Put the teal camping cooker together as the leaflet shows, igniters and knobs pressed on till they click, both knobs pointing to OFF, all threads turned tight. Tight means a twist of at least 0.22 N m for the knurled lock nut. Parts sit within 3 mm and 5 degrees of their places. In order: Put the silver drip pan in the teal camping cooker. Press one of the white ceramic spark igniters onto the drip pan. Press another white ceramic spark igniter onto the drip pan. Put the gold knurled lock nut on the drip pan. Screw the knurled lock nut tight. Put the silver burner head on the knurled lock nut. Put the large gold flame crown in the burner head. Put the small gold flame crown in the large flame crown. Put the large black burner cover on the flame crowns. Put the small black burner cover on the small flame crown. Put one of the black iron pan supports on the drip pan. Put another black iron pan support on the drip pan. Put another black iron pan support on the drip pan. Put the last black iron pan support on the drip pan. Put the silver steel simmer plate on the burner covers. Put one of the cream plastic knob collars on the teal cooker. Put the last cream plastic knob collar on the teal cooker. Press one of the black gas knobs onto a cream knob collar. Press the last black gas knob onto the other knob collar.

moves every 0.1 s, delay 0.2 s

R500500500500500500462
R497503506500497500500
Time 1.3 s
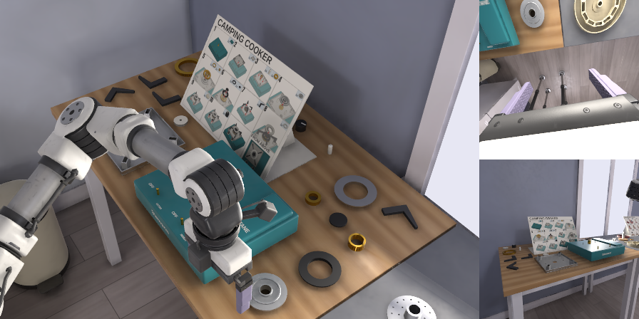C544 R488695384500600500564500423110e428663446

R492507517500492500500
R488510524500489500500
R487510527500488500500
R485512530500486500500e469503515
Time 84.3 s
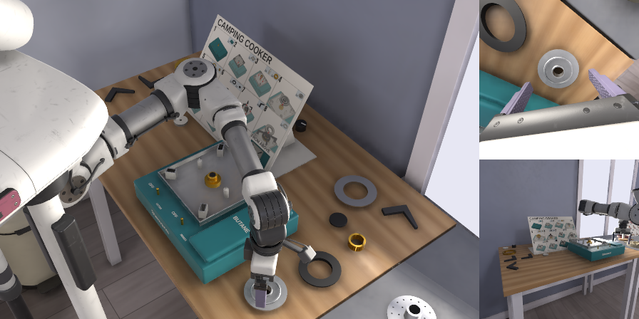C544 R511757425500600500482500402110e474684505

hold
hold
R501508502
R502516503501500499500
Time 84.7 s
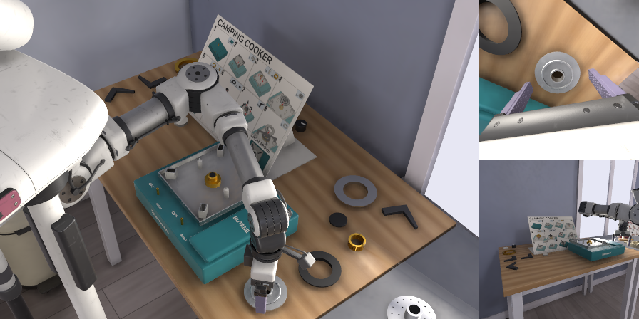C544 R510759425500600500482500402110e474685505

R502519502
R501517500
R500510500
hold
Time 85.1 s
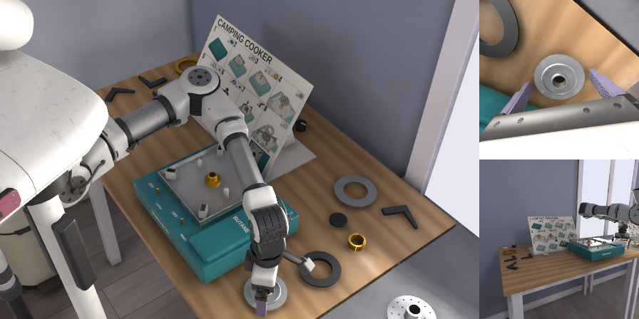C544 R511766425501600501482501402110e474688505

hold
R500500500500500500460
R500500500500500500460
R500500500500500500460
hold
R500500500500500500460
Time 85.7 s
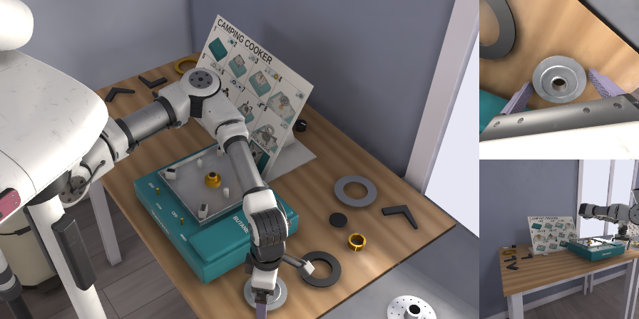C544 R511767425501600500482501402109e474689505

R500500500500500500490
R500500500500500500490
R500500500500500500490
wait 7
R500489500
R500478500
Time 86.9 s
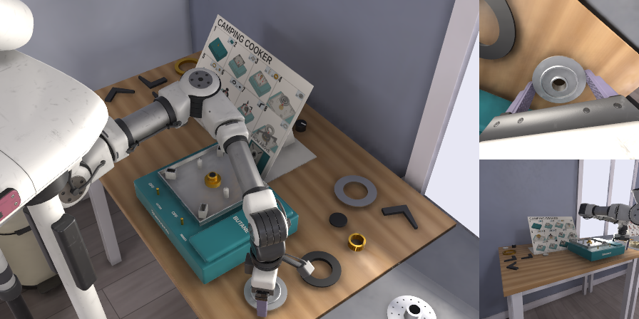C544 R511767425501600500482501402095e474689505

R500467500
R499462502
R496458511
R491458522
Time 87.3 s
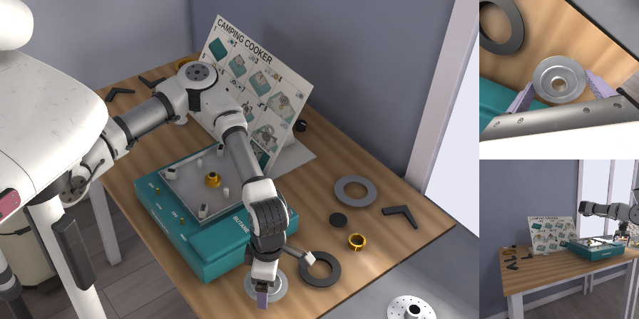C544 R511755426501600500482501402095e473682506

R485466534
R482477543
R480487547e454500535
R479492549500500501500e451504533
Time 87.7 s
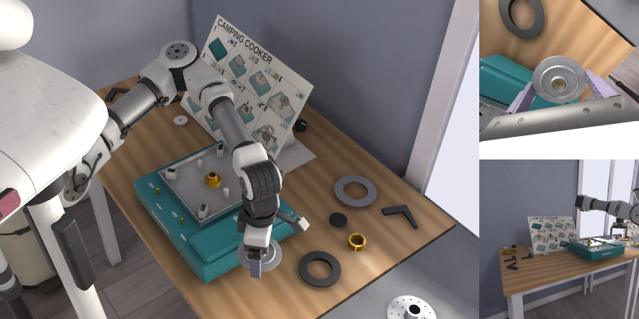C544 R505741438501600500482500402095e460675516

R478496550e448502529
R478497550
R478496549
R478496549500500500500
